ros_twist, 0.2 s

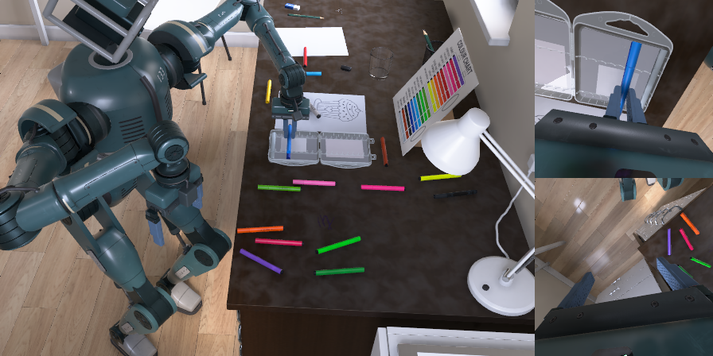R 400 -221 1064, -1 -1 -100, 0 100 -1, 110. L 282 411 800, 0 0 -100, -86 -50 0, 11. Base. Camera 972 -772 1937, -39 60 -70, 83 55 1

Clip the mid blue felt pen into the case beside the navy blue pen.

right_twist: {linear: {x: 0.000, y: 0.000, z: 0.000}, angular: {x: 0.00, y: 0.00, z: 0.00}}
right_gripper: {position: 0.110}
left_twist: {linear: {x: 0.001, y: 0.000, z: -0.055}, angular: {x: 0.00, y: 0.00, z: 0.00}}
left_gripper: {position: 0.007}
cmd_vel: {linear: {x: 0.000, y: 0.000}, angular: {z: 0.00}}
